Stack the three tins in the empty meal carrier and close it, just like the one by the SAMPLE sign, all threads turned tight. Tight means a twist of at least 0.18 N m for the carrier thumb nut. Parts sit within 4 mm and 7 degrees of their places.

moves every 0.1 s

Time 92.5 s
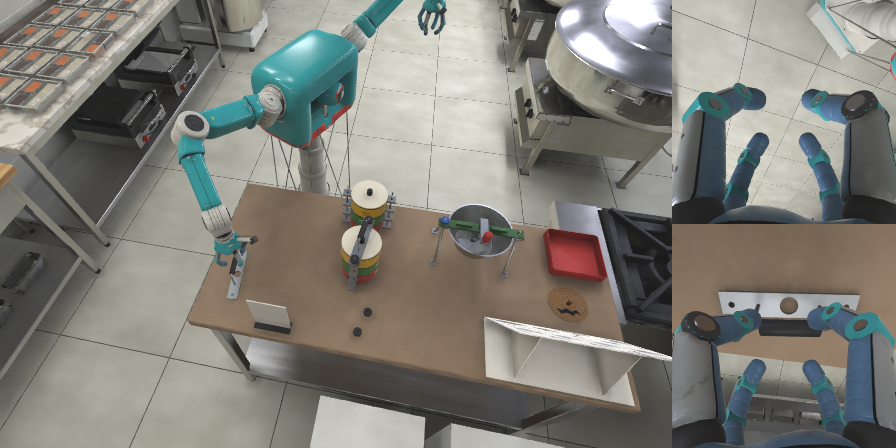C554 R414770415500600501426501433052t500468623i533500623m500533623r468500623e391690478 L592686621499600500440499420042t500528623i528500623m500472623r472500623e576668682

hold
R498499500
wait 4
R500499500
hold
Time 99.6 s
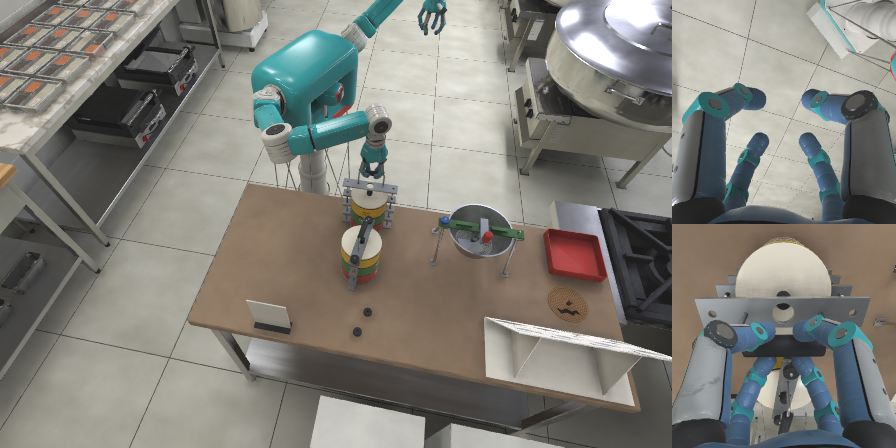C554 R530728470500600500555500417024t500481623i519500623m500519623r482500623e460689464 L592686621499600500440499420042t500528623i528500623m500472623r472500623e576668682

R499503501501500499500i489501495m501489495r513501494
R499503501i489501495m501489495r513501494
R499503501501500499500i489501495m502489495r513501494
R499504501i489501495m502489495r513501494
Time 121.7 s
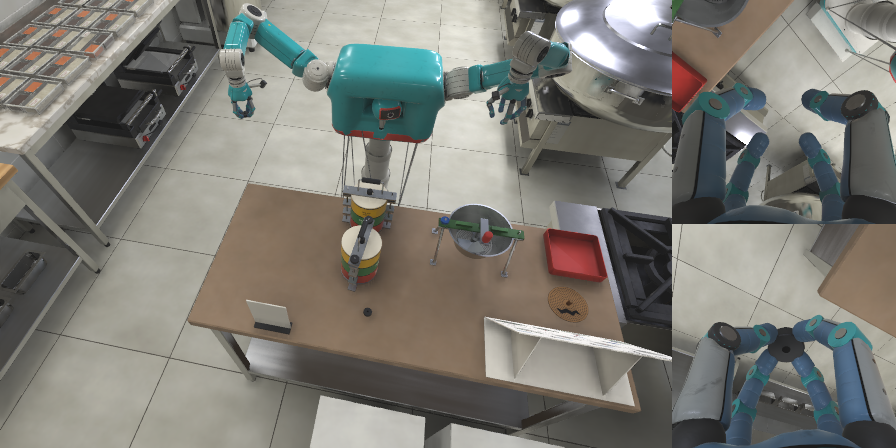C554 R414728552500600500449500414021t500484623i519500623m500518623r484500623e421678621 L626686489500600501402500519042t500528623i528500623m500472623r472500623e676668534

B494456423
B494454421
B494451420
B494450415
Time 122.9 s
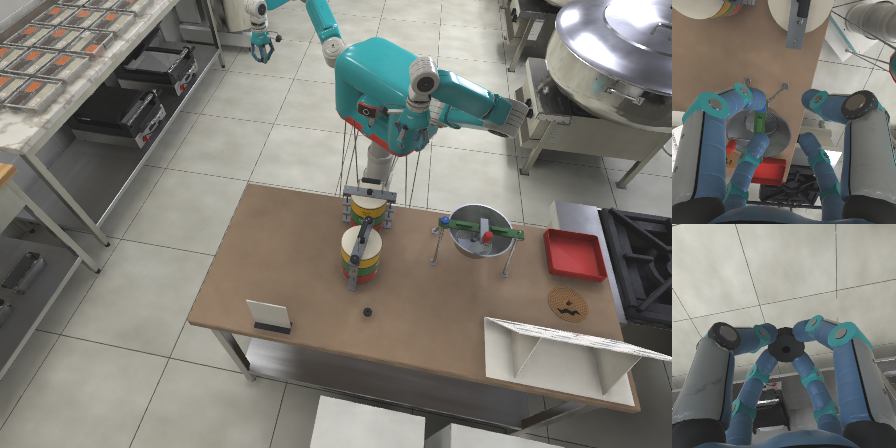C554 R425728643500600500406500465021t500484623i519500623m500518623r484500623e474678693 L551686461501600501435500576042t500528623i528500623m500472623r472500623e618668465

B501441444
B503439451
R498500499 B503437461
B501438465
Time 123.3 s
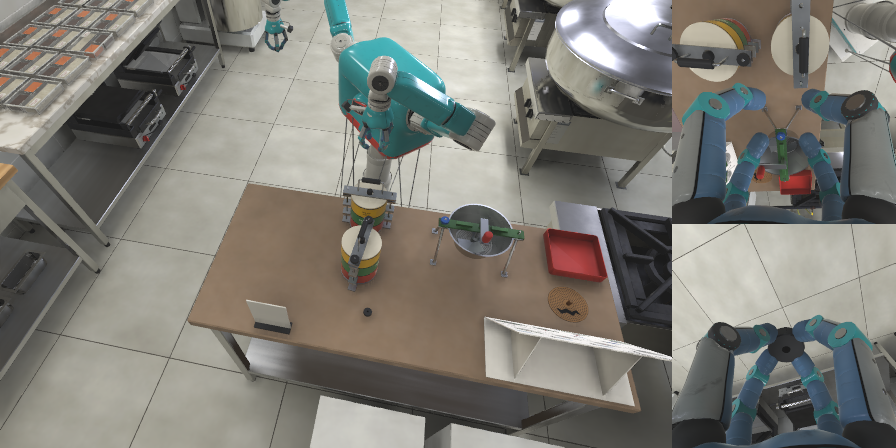C554 R437728665500600500401500484021t500484623i519500623m500518622r484500623e496678704 L526686462501600501451500587042t500528623i528500623m500472623r472500623e592668452

B500437469
B500436465
B500435459
B500434469
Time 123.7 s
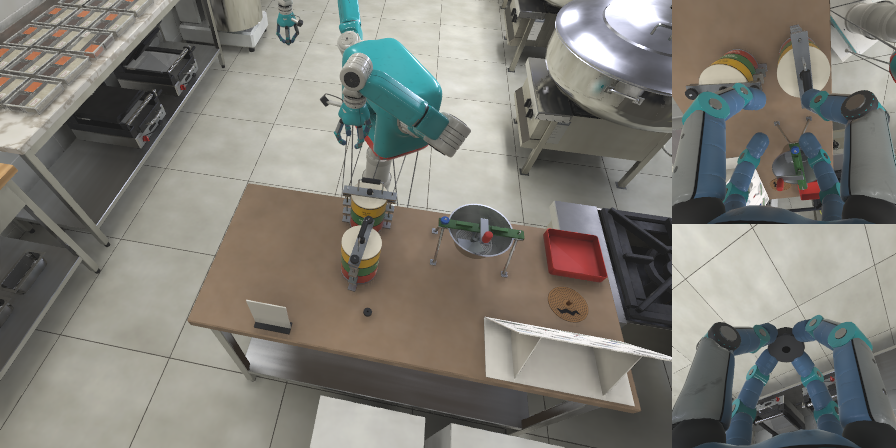C554 R449728679500600500400500497021t500484623i519500623m500518623r484500623e512678710 L510686466501600501463500593042t500528623i528500623m500472623r472500623e573668447

R498500499500499500500 B500434479
L504499498 B499434480
B499432483
Ri484499492r515499493 B499431485
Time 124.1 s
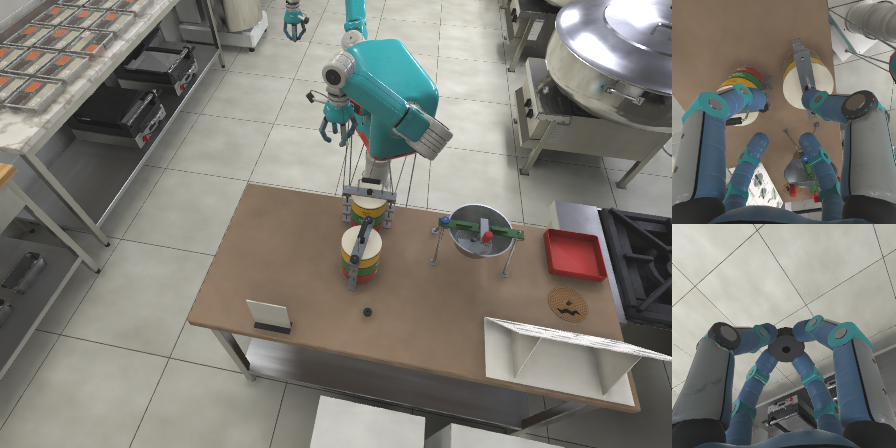C554 R456728685500600500400500504021t500484623i519500623m500518622r484500623e522678712 L501686468501600501471499596042t500528623i528500623m500472623r472500623e561668445

B498431484
B498431491
B498431490
B498430489
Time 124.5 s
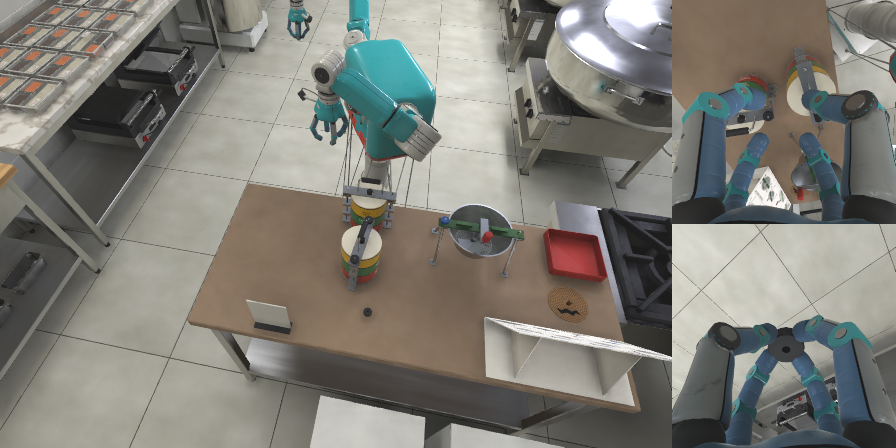C554 R460728688500600500400500508021t500484623i519500622m500518623r484500623e528678713 L496686470501600501475499597042t500528623i528500623m500472623r472500623e554668444

B498430495
R499499500 L500499500
hold
hold
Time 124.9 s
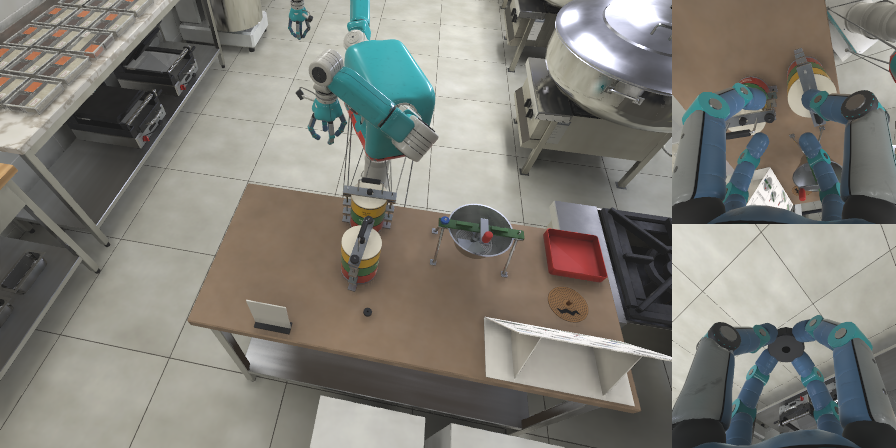C554 R460728689500600500400500509021t500484623i519500622m500518623r484500623e529678713 L495686470501600501475499597042t500528623i528500623m500472623r472500623e552668444

hold
Ri484499492r516499492
hold
hold
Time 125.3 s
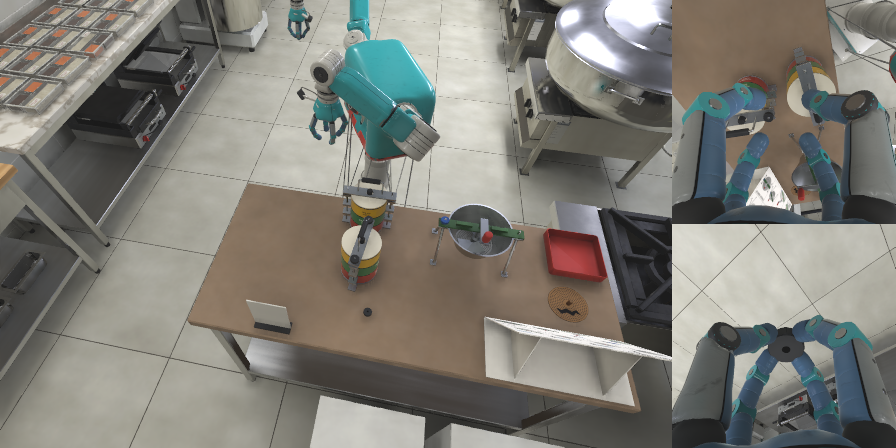C554 R460728688500600500400500508021t500484623i519500622m500518623r484500623e528678713 L496686470501600501475499597042t500528623i528500623m500472623r472500623e553668444

hold
hold
L503503493 B500500500
L507508484500499500500e512506495
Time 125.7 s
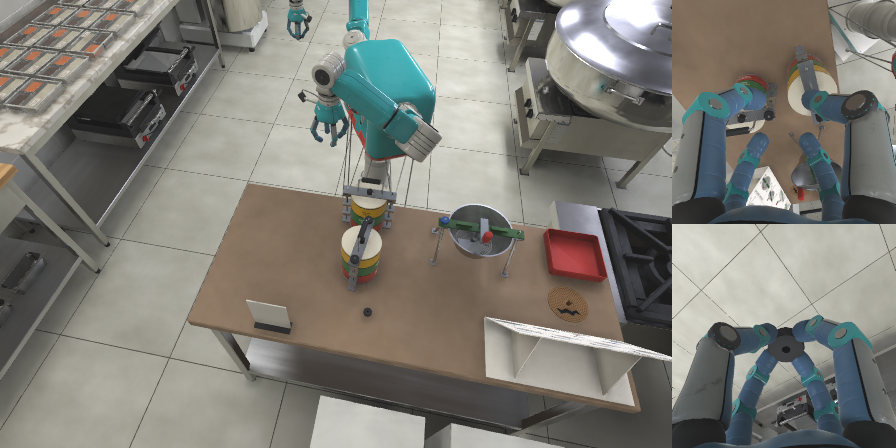C554 R458728687500600500400500506021t500484623i519500622m500518623r484500623e527678713 L499687467501600501473500596042t500528623i528500623m500472623r472500623e555668444

L511514474500498500500
R502499502500501500500 L506521466
L513523461499497500500
R504498501 L520523457499496501500
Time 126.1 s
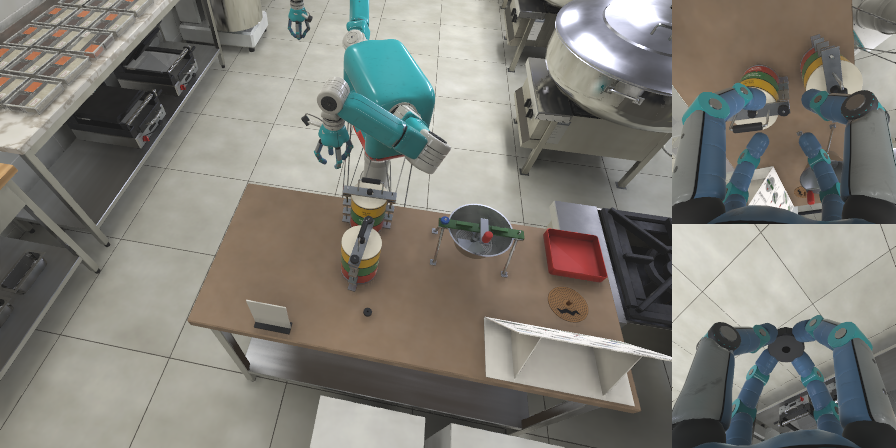C554 R460728689500600500400500509021t500484623i519500622m500518623r484500623e529678712 L501696452501600500470500595042t500528623i528500623m500472623r472500623e562675439

R499498499500499500500 L520524455500496501500
L516526454500496500500
L515526454499496499500
R500499499 L517525454499496500500
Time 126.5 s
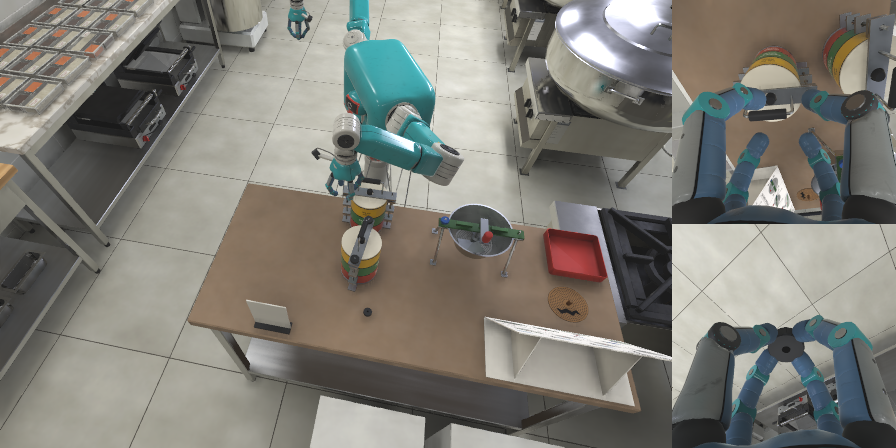C554 R460728688500600500400500508021t500484623i519500622m500518623r484500623e528678712 L508708432501600501465500594042t500528623i528500623m500472623r472500623e572684437

L518525454499496500500
L517526454499496500500
L515526455499497500500
L515527456499497500500
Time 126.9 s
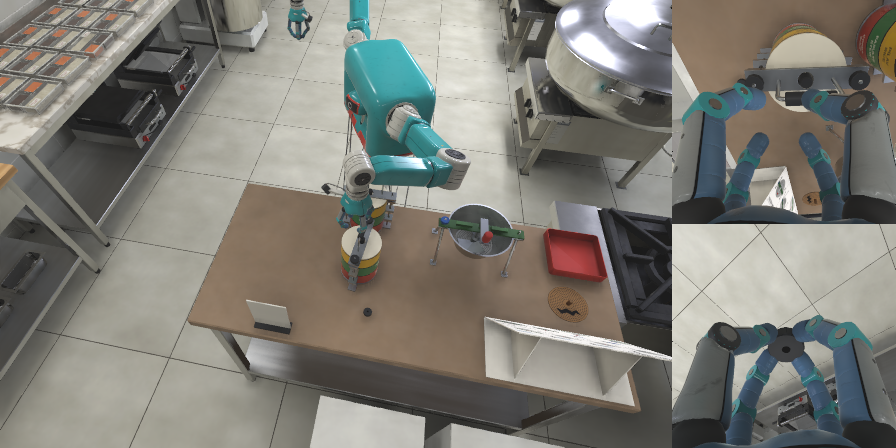C554 R460728688500600500400500508021t500484623i519500622m500518623r484500623e528678713 L514720412500600500460500591042t500528623i528500623m500472623r472500623e579689437

L515530458499496500500
L515533461500497500500
L514536463500497500500
L512539466
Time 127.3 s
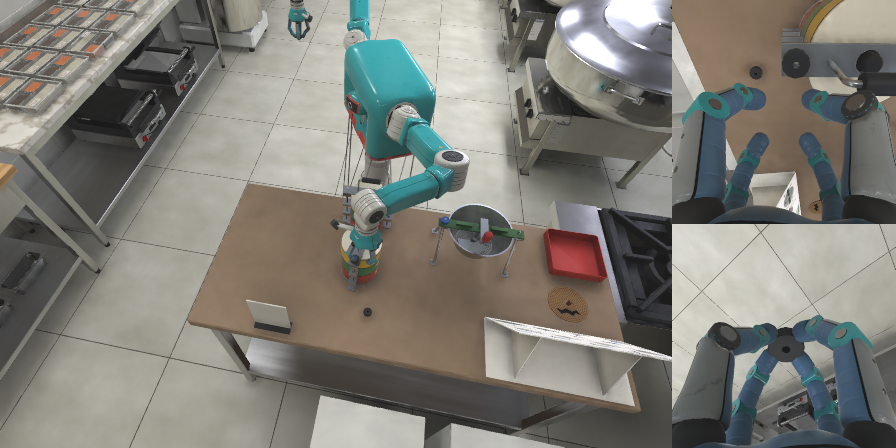C554 R460728688500600500400500508021t500484623i519500622m500518623r484500623e528678713 L520736395500600501455499589042t500528623i528500623m500472623r472500623e579690436

L511542469499498500500
L510544472499498500500
L509546476500498500500
L508547480500498500500
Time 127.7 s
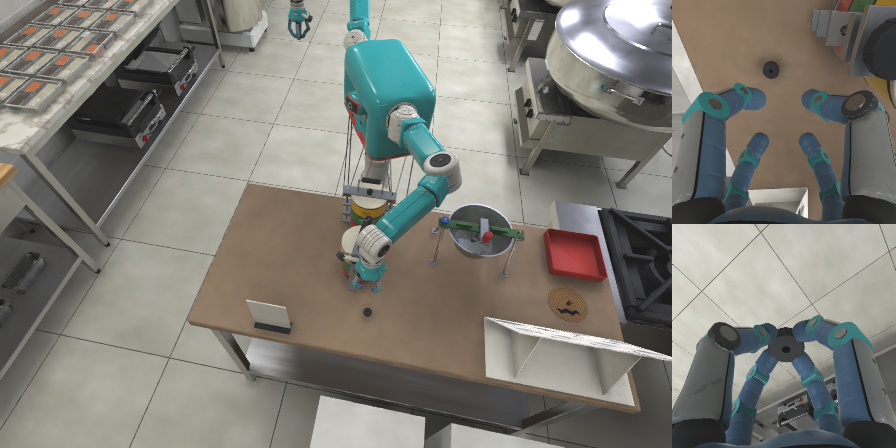C554 R460728688500600500400500508021t500484623i519500622m500518623r484500623e528678713 L524756383500600501452499588042t500528623i528500623m500472623r472500623e575691435

L506549484
L505551488
L504549492
L503544495
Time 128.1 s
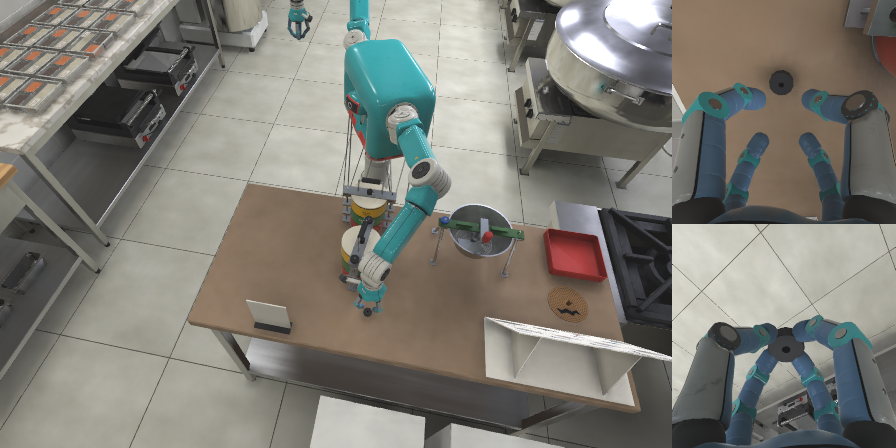C554 R460728688500600500400500508021t500484623i519500622m500518623r484500623e528678713 L526778378500600500451500587042t500528623i528500623m500472623r472500623e566695432

L502533497
L501522498
L500510499
L500502500
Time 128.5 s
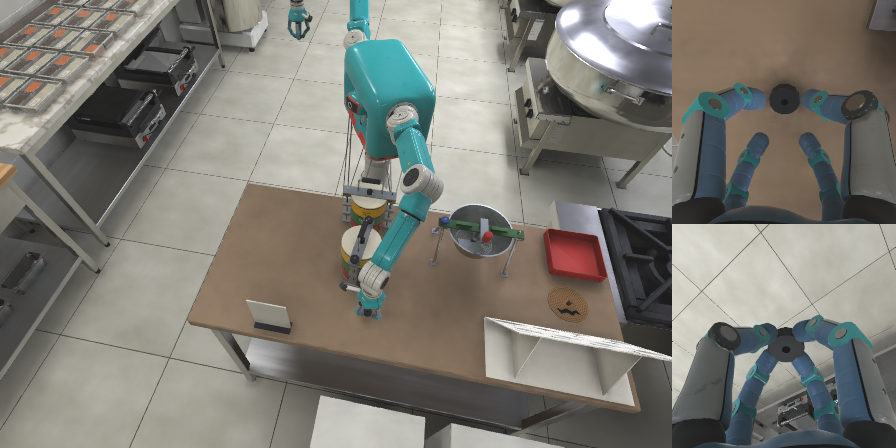C554 R460728688500600500400500508021t500484623i519500622m500518623r484500623e528678713 L526787377500600500451500587042t500528623i528500623m500472623r472500623e561699431

hold
L501498500500499500500
hold
L500499500
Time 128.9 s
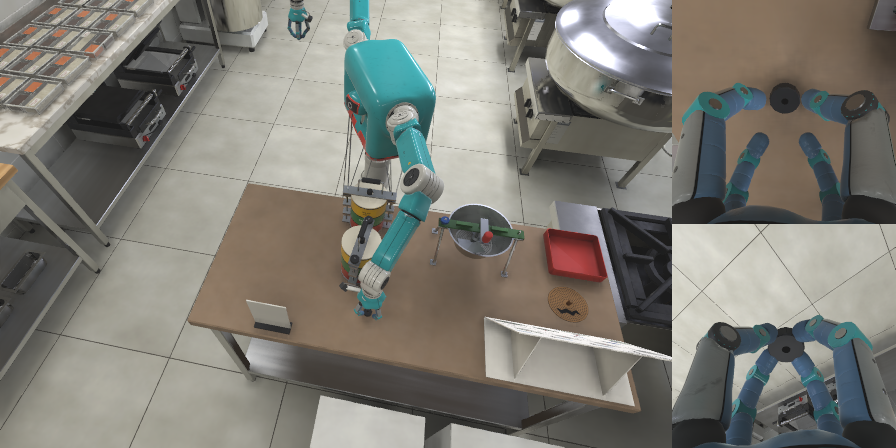C554 R460728688500600500400500508021t500484623i519500622m500518623r484500623e528678713 L526787377500600500450500587042t500528623i528500623m500472623r472500623e561699431

hold
hold
L500499501
hold
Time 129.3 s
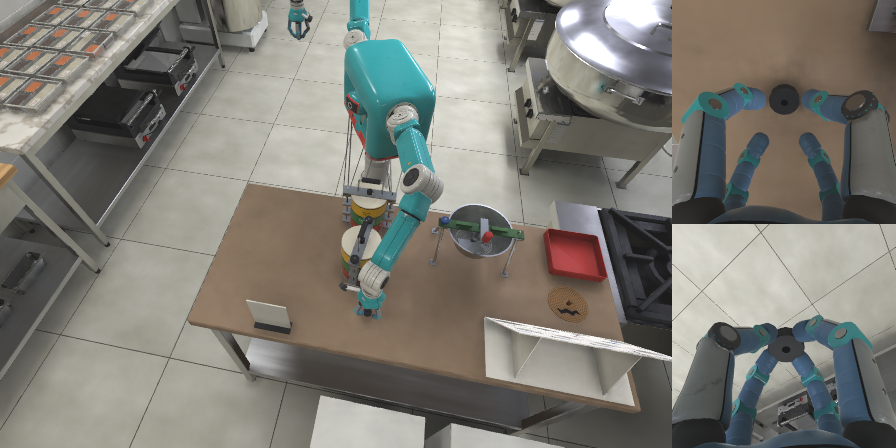C554 R460728688500600500400500508021t500484623i519500622m500518623r484500623e528678713 L526787378500600500450500587042t500528623i528500623m500472623r472500623e561699431

hold
hold
L499506500
Rt500510495i484499492m499484492r516499492 L498514501
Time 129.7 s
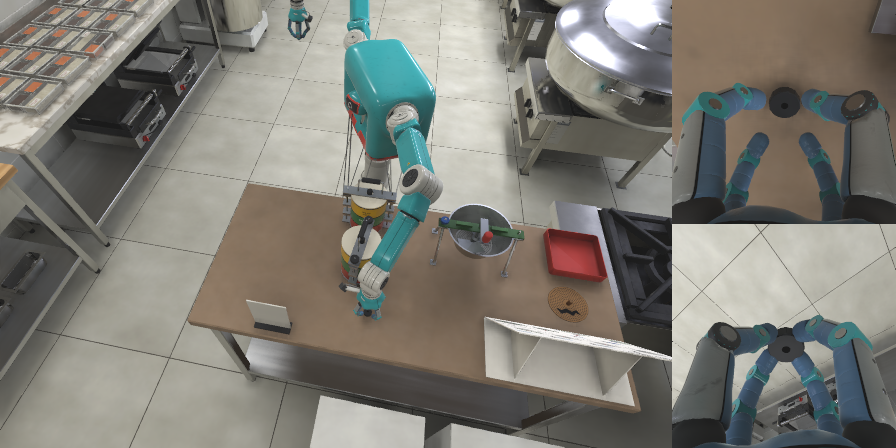C554 R460728688500600500400500508021t500484623i519500622m500518623r484500623e528678713 L525789378500600500450500587042t500528623i528500623m500472623r472500623e560700431

Ri484499492m499484492r516499492 L498517501
Ri484499492m499484492r516499492 L500515500
Ri484499492m499485492r516499492 L501508500
Ri484499492m499485492r516499492
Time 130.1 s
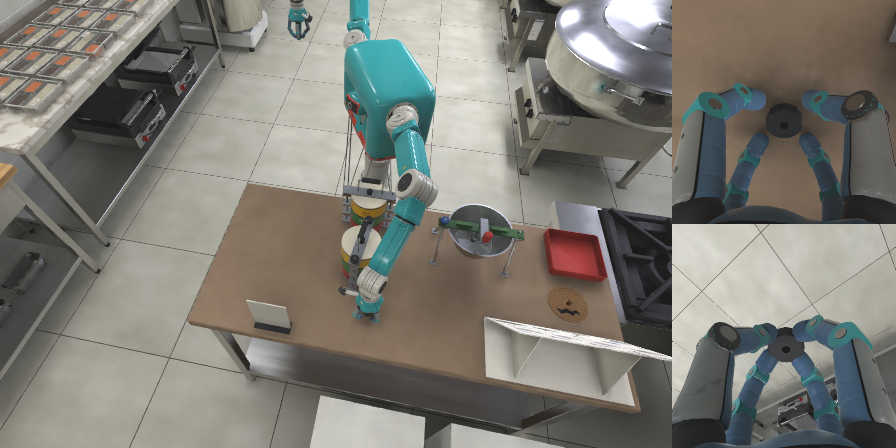C554 R460728688500600500400500508021t500484623i519500622m500518622r484500623e528678713 L525794378500600500450500587042t500528623i528500623m500472623r472500623e558703431

Ri484499492m499485492r516499492
Ri484499493m499485493r516499492 Lt500496500i496500500m500504500r504500500
Ri484499493m499485493r516499492 Lt500495500i495500500m500505500r505500500
Ri484499493m499485493r516499492 Lt500495500i495500500m500505500r505500500
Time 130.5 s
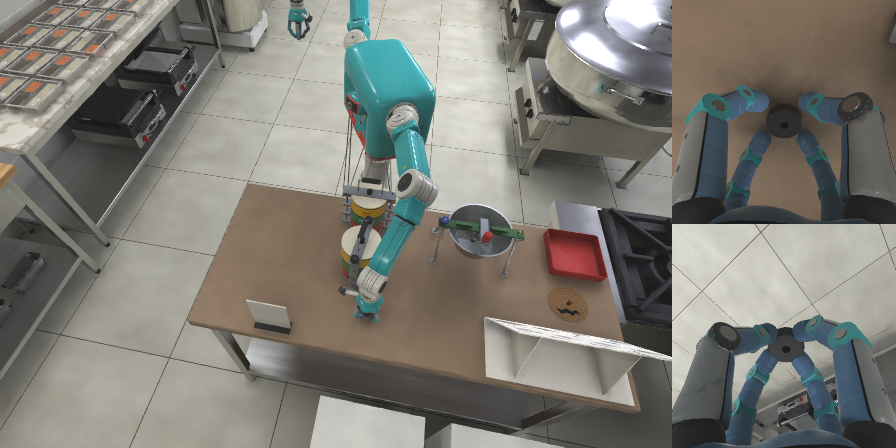C554 R460728688500600500400500508021t500484623i519500623m500518622r484500623e528678713 L525794378500600500450500587035t500524623i525500623m500475623r475500623e558703431

Ri484499492m499485493r516499492 Lt500495500i495500500m500505500r505500500
Ri484499492m499485493r516499492 Lt500495500i495500500m500505500r505500500
Ri484499492m499485493r516499492 Lt500495500i495500500m500505500r505500500
Ri484499492m499485493r516499492 Lt500495500i495500500m500505500r505500500
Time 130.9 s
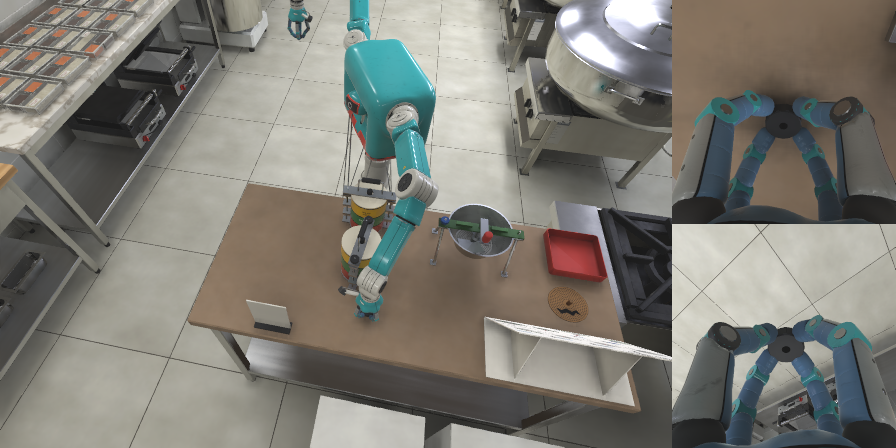C554 R460728688500600500400500508021t500484623i519500623m500518622r484500623e528678713 L525794378500600500450500587025t500518623i520500623m500480623r480500623e558703431

Ri484499492m499485493r516499492 Lt500495500i495500500m500506500r505500500
Ri484499492m499485493r516499492 Lt500498499i498500499m500503499r502500499
Ri484499492m499485493r516499492 Lt500494497i492500496m500509496r508500496
Ri484499492m499485493r516498492 Lt500490494i486500492m500515492r514500492
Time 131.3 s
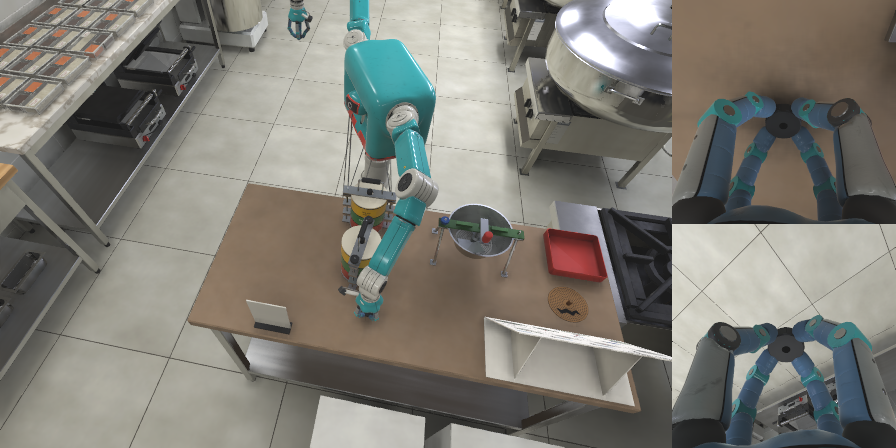C554 R460728688500600500400500508021t500484623i518500623m500518622r484500623e528678713 L525794378500600500450500587022t500517623i518500623m500482624r482500623e558703431

Ri484498492m499485493r516498492 Lt500488493i483500491m500518490r517500491
Ri484498492m499485493r516498492 L500497500t500489494m500517491
Ri484498492m499485493r516498492 L500488501
Ri484498492m499485493r516498492 L500476501
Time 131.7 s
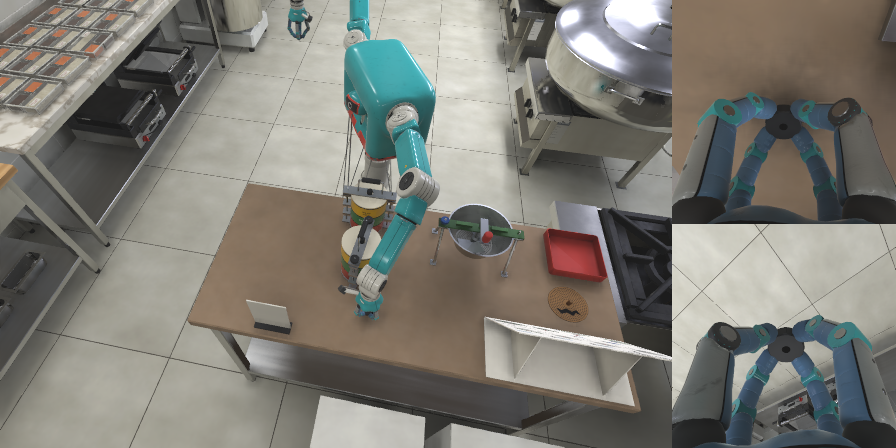C554 R460728688500600500400500508021t500484623i518500623m500518622r484500623e528678713 L525791378500600500450500587021t500517623i517500623m500482623r483500623e559702431

Ri484498492m499485493r516498492 L500463502
Ri484498492m499485493r516498492 L499454504
Ri484498492m499485493r516498492 L497450505
Ri484498492m499485493r516498492 L497449507
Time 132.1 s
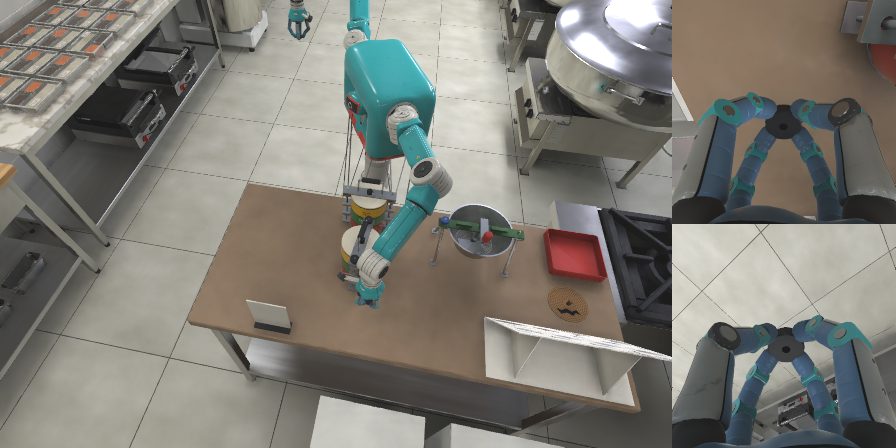C554 R460728688500600500400500508021t500484623i518500623m500518622r484500623e528678713 L524771380500600500451500587021t500517623i517500623m500482623r483500623e567695433

Ri484498492m499485493r516498492 L496448510500500500500
Ri484498492m499485493r516498492 L494449514
Ri484498492m499485493r516498492 L492451518
Ri484498492m499485493r516498492 L490453522
